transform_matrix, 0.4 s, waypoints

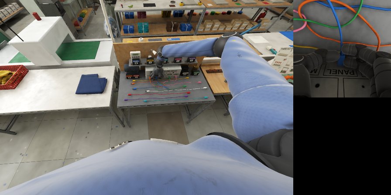R 882 -169 32, 10 4 -99, -3 100 3, 4, tips 0 -16 158, 15 8 160, -15 13 160. Base. Camera 126 -10 878, 52 -3 -85, -6 -100 0
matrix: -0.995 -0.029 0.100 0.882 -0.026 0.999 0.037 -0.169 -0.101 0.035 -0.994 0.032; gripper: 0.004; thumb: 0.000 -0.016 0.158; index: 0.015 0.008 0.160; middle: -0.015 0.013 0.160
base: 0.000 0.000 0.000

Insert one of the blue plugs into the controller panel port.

matrix: -0.995 -0.028 0.099 0.883 -0.025 0.999 0.035 -0.169 -0.100 0.033 -0.994 0.031; gripper: 0.027; thumb: 0.000 -0.027 0.160; index: 0.015 0.024 0.160; middle: -0.015 0.025 0.160
